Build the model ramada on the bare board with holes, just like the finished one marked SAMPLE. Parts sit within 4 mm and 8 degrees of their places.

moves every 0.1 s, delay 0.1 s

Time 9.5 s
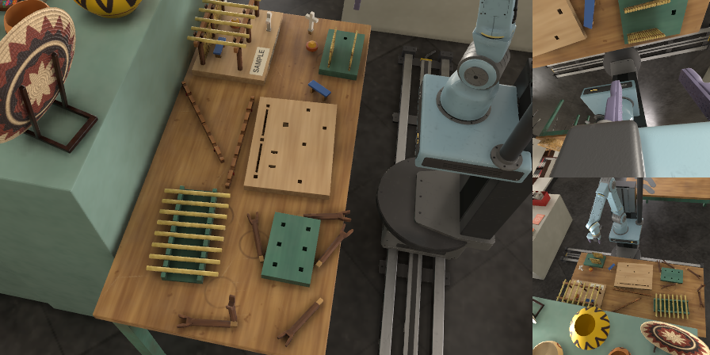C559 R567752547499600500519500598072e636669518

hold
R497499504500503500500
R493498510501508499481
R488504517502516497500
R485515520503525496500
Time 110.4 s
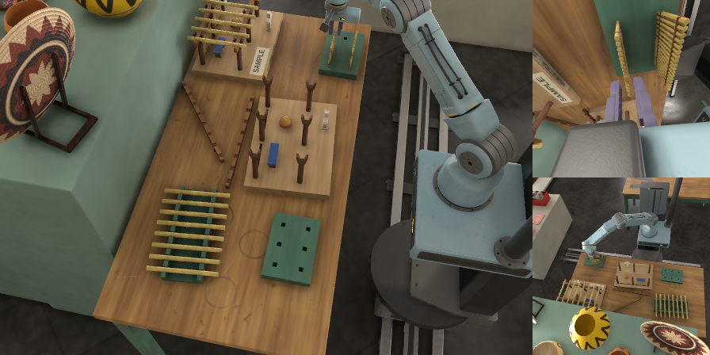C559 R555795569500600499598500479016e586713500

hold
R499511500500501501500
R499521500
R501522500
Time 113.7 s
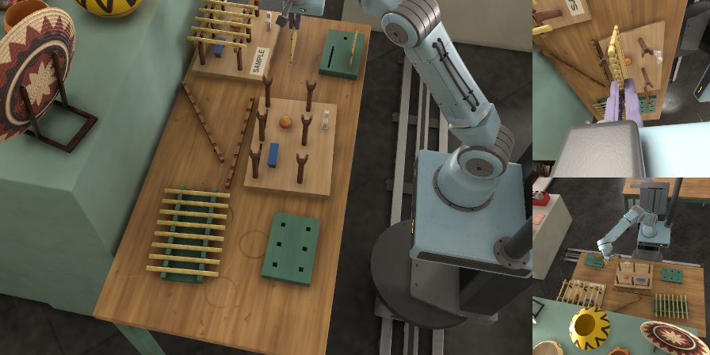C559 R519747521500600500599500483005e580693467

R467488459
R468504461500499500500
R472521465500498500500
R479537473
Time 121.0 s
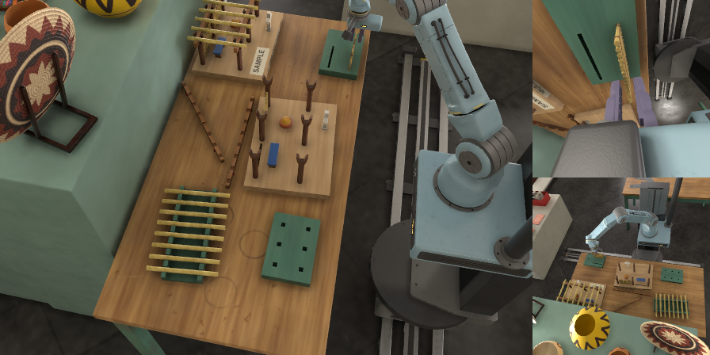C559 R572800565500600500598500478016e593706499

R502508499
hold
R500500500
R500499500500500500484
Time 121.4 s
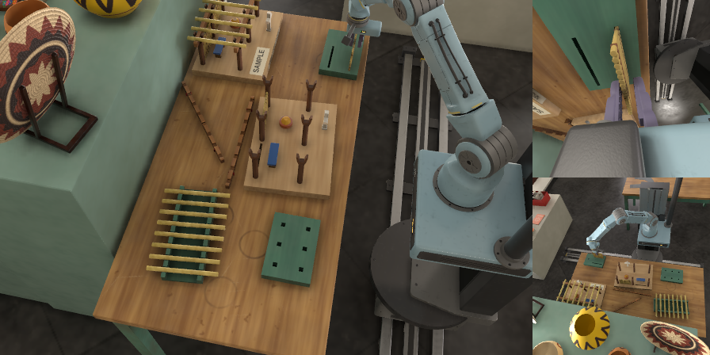C559 R572804565499600500597501478016e593707500

hold
hold
hold
hold
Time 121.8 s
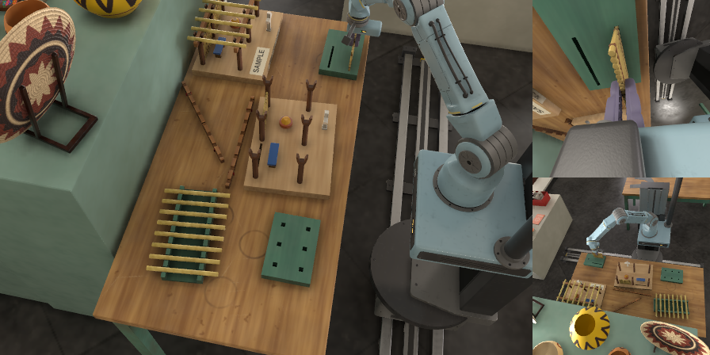C559 R572804565499600500597501478005e593707500

hold
hold
hold
R499487500
R499473499
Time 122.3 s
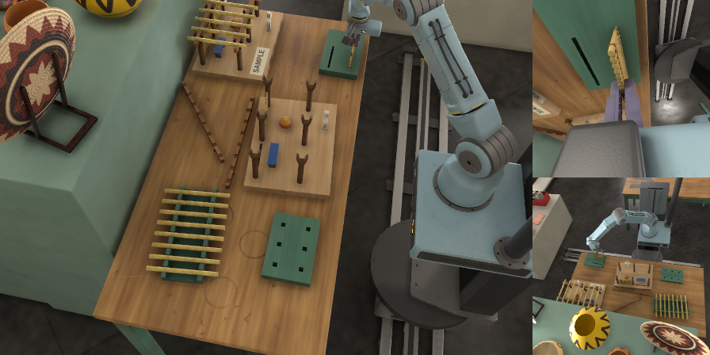C559 R573804564500600500597500478005e592707500

R496460495
R491454489
R485454480
R479459472500499500500
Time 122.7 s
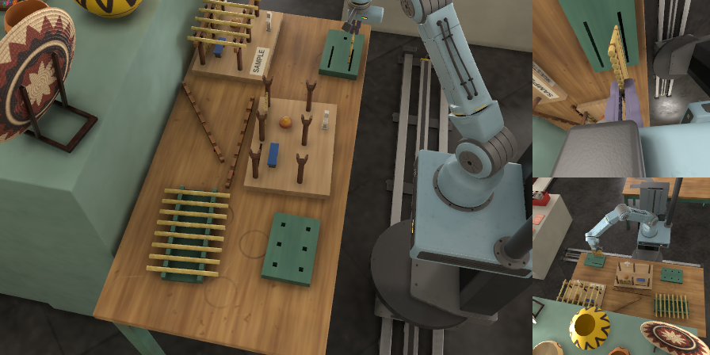C559 R570786561499600500598501478005e594700494

R474466467
R473471464499499500500
R471473462499499500500e500484473
R471475462500499500500
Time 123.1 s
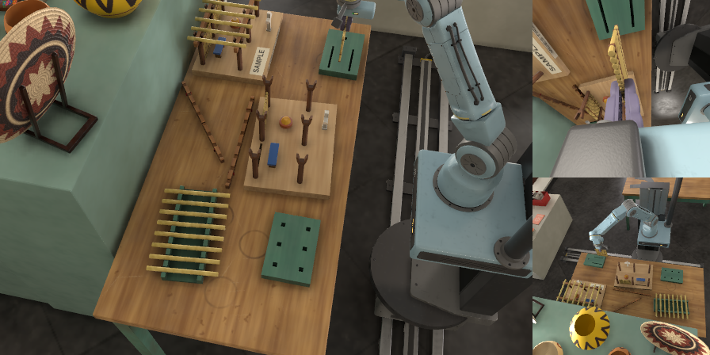C559 R559771546499600500598501479005e594691480

R470476461500498500500
R470477461
R469476461
R470477461500499500500
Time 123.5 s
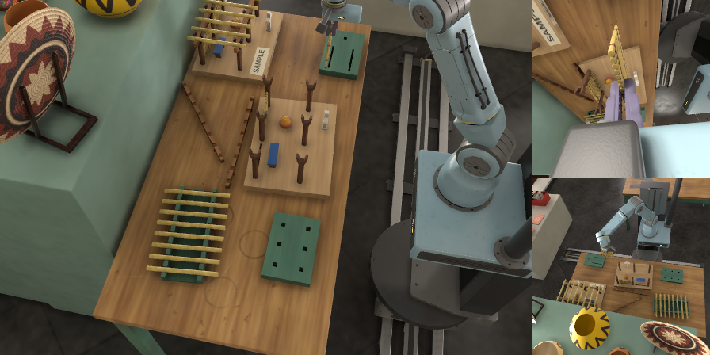C559 R546760529499600500598501481005e593685469

R470477461
R470477461500499500500
R469477460
R469479460500499500500
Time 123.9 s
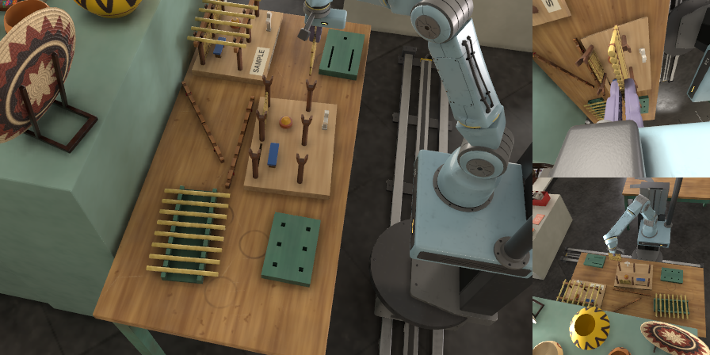C559 R532750511499600500598501482005e592682459

R469481460
R468483459499499500500
R467486457499498500500
R467490458
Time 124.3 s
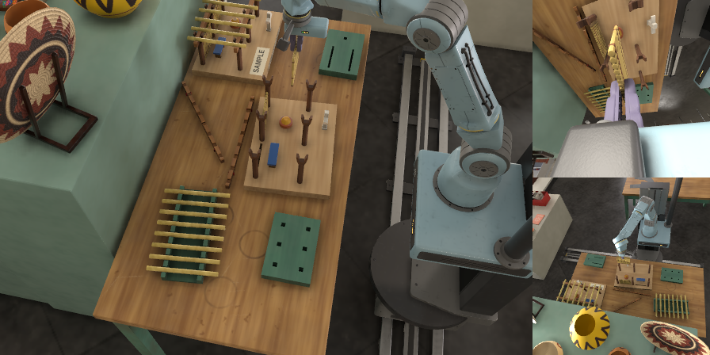C559 R519742493500600499599500484005e588682452

R467497458
R468505458500499500500
R470516461
R473527465500499501500
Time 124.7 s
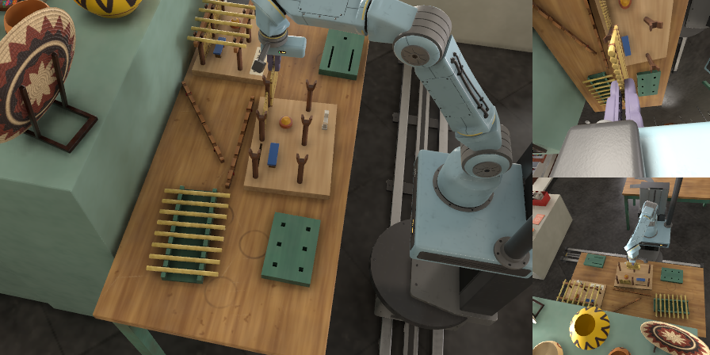C559 R505742475500600499599500485005e581686445

R479538473
R485547481500499500500
R491551490500499500500
R496554495
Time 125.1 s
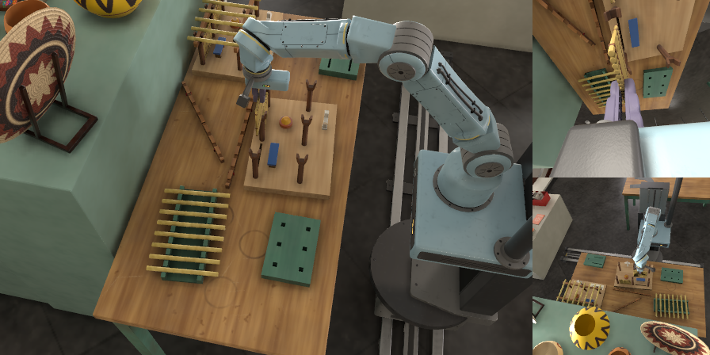C559 R496760464500600499599500487005e573692441

R499554498
R500554499
R500549500
R500542500
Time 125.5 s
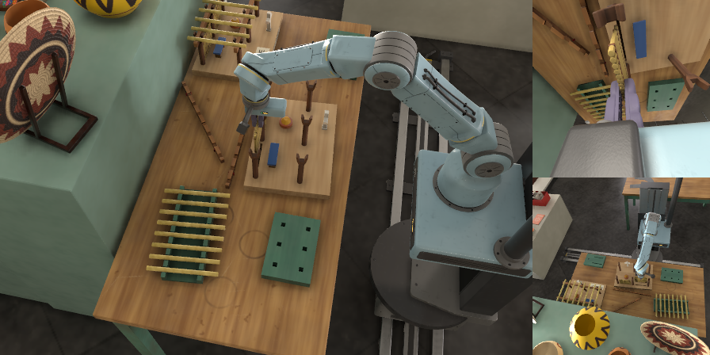C559 R495783463500600499599500487005e567698440

R500533500
R500522500
R501511500
hold
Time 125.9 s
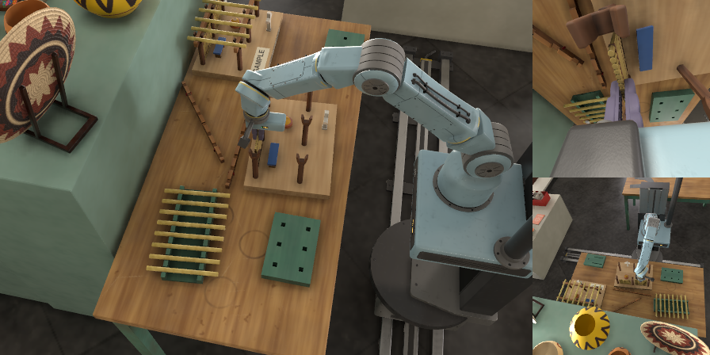C559 R495796463500600499599500487005e562703441

hold
R500503500500499500500
R500507501
R500509501
R500509500
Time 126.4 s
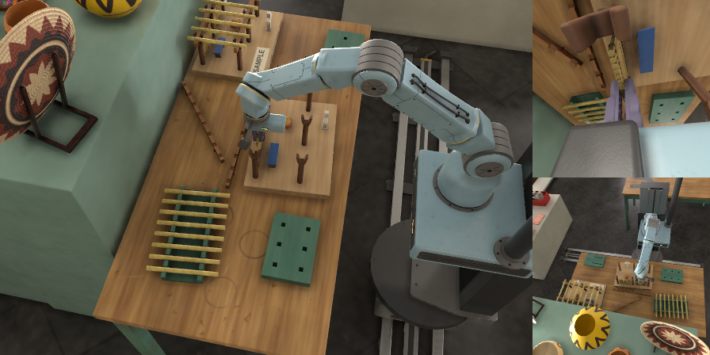C559 R495798463499600499599500488005e561704441

R500509500
R500508500
R500508500
R500508499
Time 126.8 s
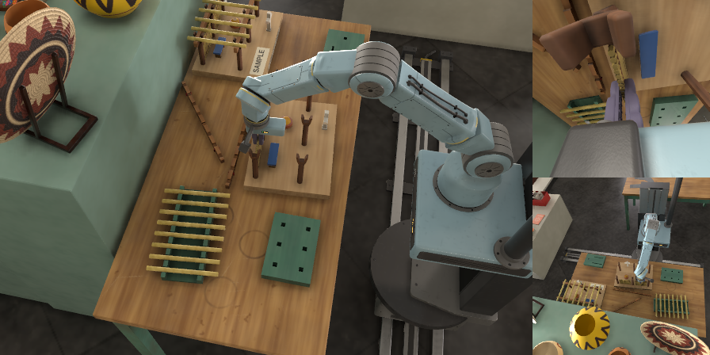C559 R495802463500600499599500488005e560706442

hold
hold
R500500500
hold
R500500500500500500510
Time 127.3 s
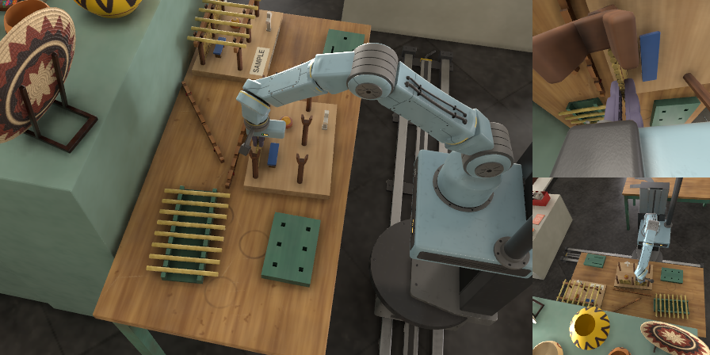C559 R495804463499600499599500487005e559707442

hold
hold
hold
hold
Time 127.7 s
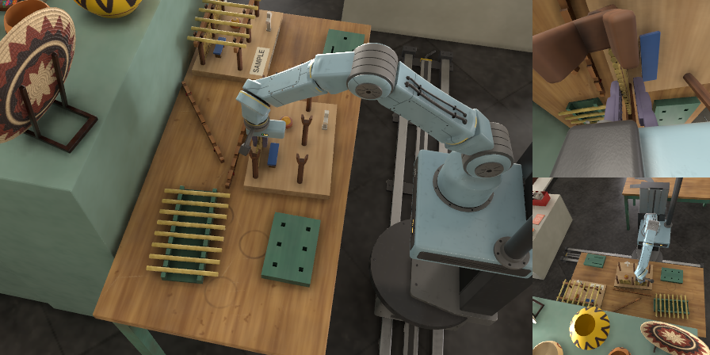C559 R495804463499600499599500487016e559707441

hold
R499500500
R498498500
R498488501
R499477501500502500500
R498473504500509500500e508490502
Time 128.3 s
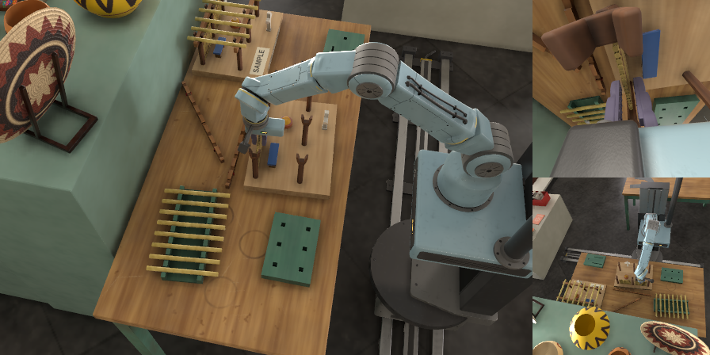C559 R494800463499600499599500487016e559706441

R495475509500517500518e505494502
R492478516500525500500
R489479520500530500500
R488481523500532500500
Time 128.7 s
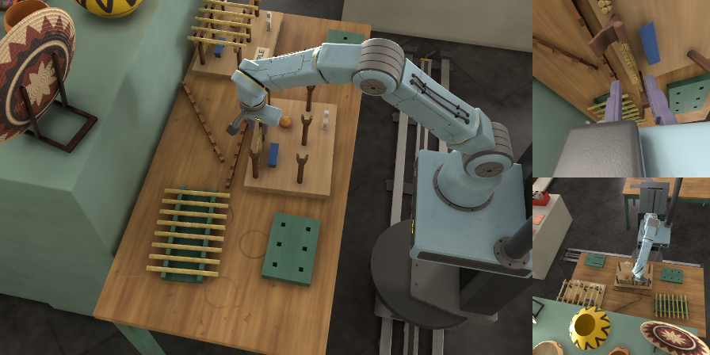C559 R492789468499600499591500459034e561704442

R487484526500534500500
R486490527500533500500
R486499526500533500500
R488512523500533500500
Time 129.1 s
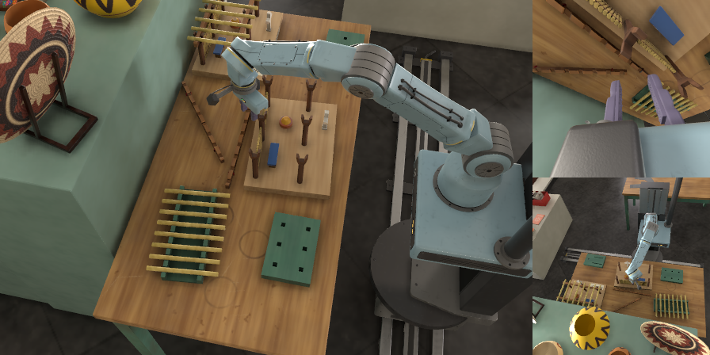C559 R486784479500600499560499420034e557710444

R491523517500533500500
R494530511500533500500
R496531507501532501500
R498530504501529501500
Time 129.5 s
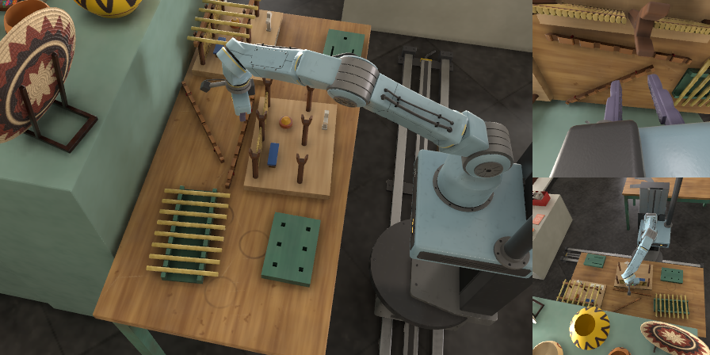C559 R483794486500600499513499401034e551720447

R499529501500525500500
R500532501500516500500
R500536500500507500500
R500532500
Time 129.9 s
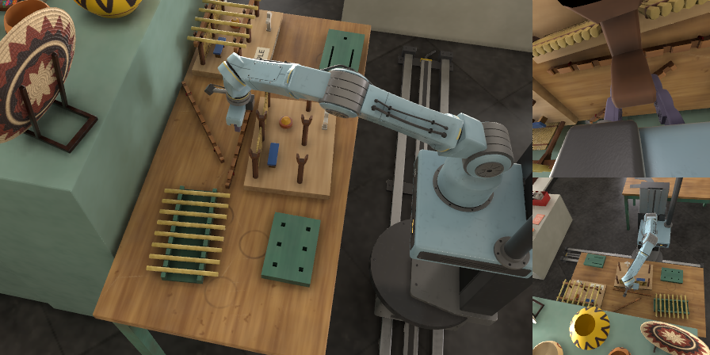C559 R482808487500600499481499402034e547728445

R500523500
R500511500
R500504500
hold
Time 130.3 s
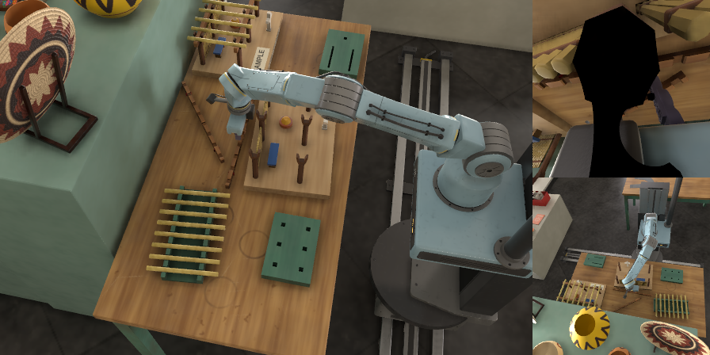C559 R482816487500600499481499402034e545734445

hold
R500510499
R501519499
R500519500
R500513500
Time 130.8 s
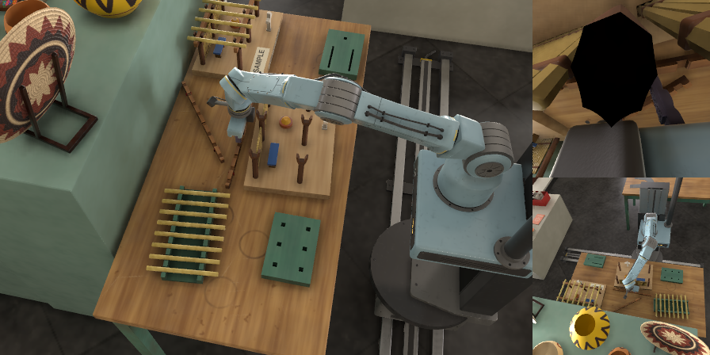C559 R482820487500600499481499402034e544736446

R500507500
hold
R500500500
R500500500500500500466
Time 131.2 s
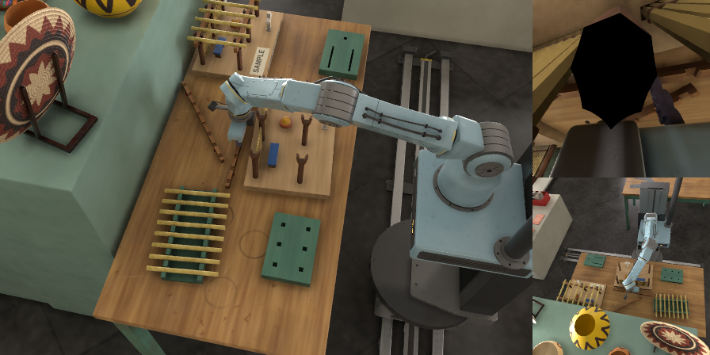C559 R482824487500600499481499402034e543738446

hold
hold
hold
hold
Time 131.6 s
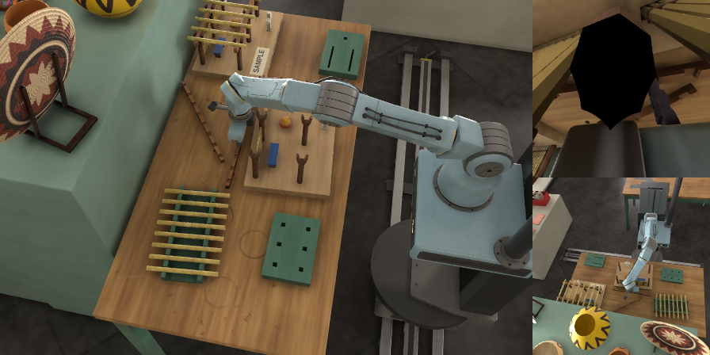C559 R482824487500600499481499402031e543738446

hold
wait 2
R500487500
R500473500
R500460500
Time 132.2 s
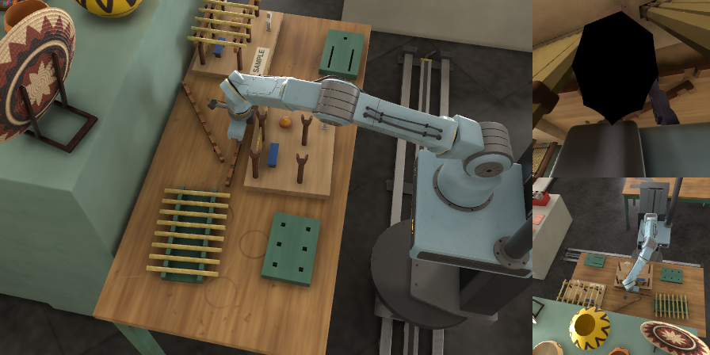C559 R482820487500600499481499402031e544737446

R500453500
R500449499
R501447499
R505448500
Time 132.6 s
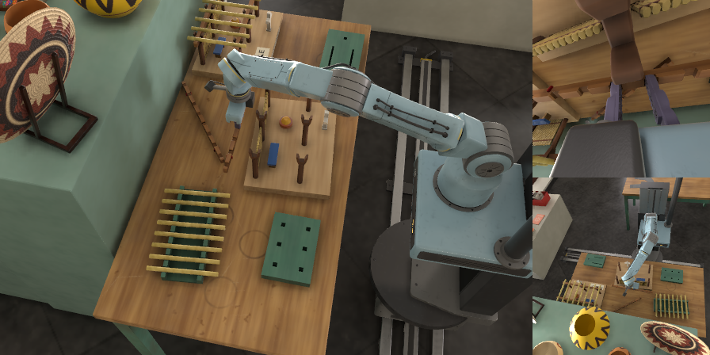C559 R482800487499600499481499402031e548727445

R509448499500499500500
R516451498
R523456497500499500500
R534465495500498500500
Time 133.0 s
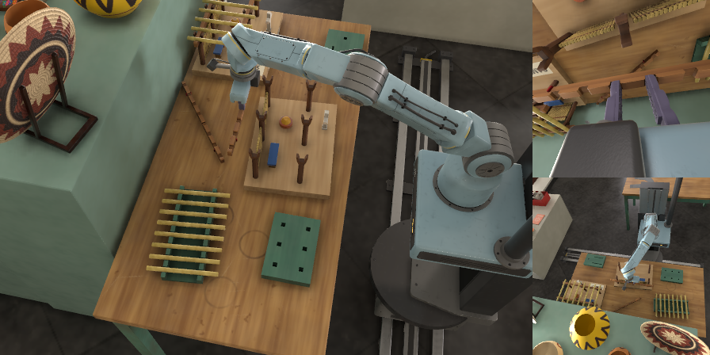C559 R488778486499600499482499402031e554714443

R544476493
R548492493500499499500
R551503493500499499500e533466489
R551510492500498499500
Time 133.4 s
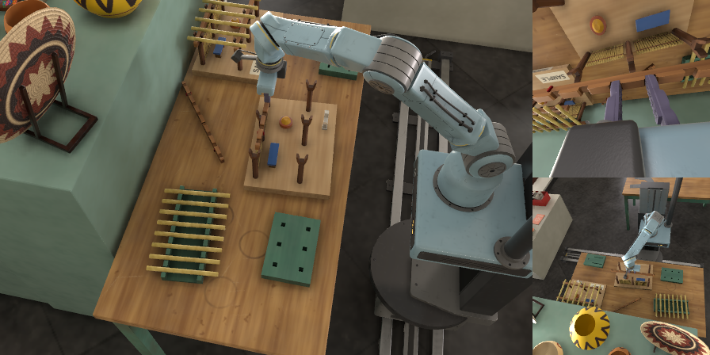C559 R507770483499600499485499401031e567697437

R550513492
R543517493500499500500
R534518495500499500500
R521518497
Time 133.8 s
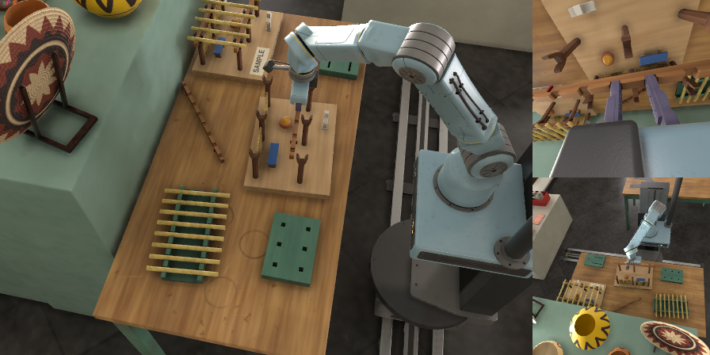C559 R526776480499600500487500401031e579686433

R511515498
R504509499
hold
hold
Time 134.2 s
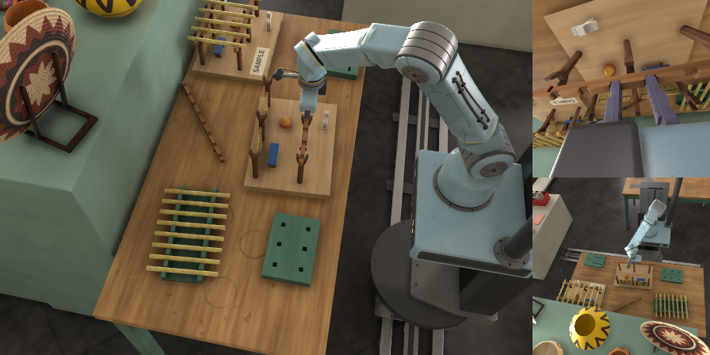C559 R531781479499600500487500401031e581685433

hold
R500503500
R500507500
R500509500
R500509500
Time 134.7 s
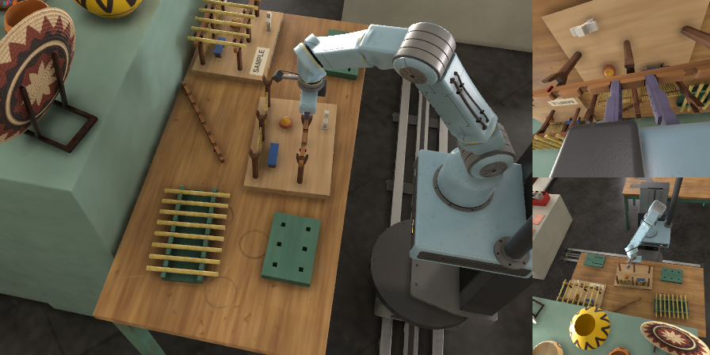C559 R531783480499600500487500401031e580686433

R500508500
R500507500
R500507500
R500507500
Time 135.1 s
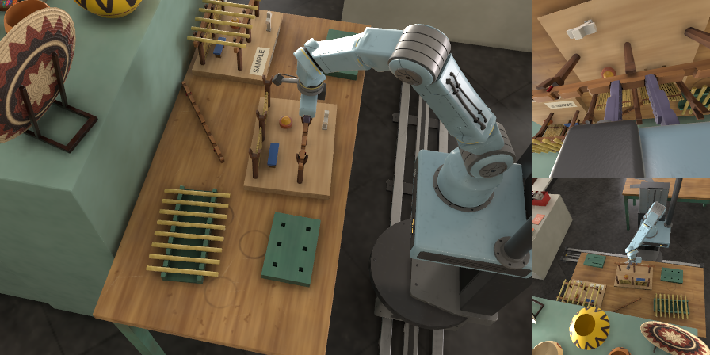C559 R531787480499600500487500401031e578687434

R500507500
R500506500
R500504500
R500501500
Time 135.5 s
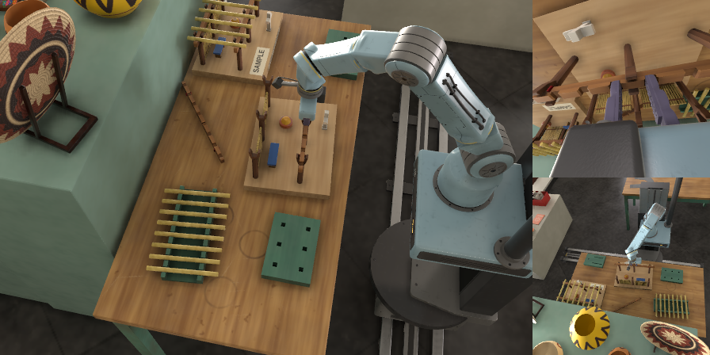C559 R531790480499600500487499401031e576689434

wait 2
R500500500500499500510
R500500500500499500503
R500500500500500500500
hold
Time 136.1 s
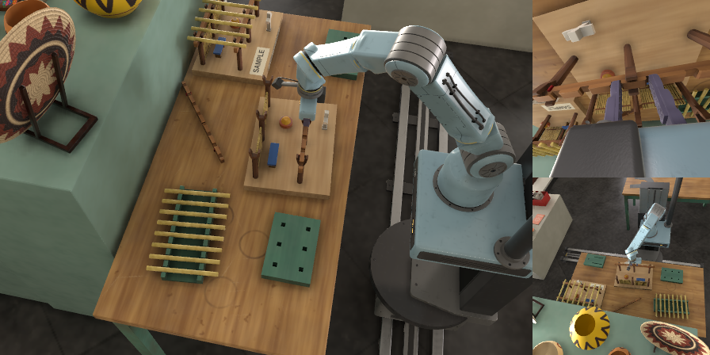C559 R531790480499600499488499401037e576689434

hold
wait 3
R499498501
R497488501500498500500
R494479501500495501500
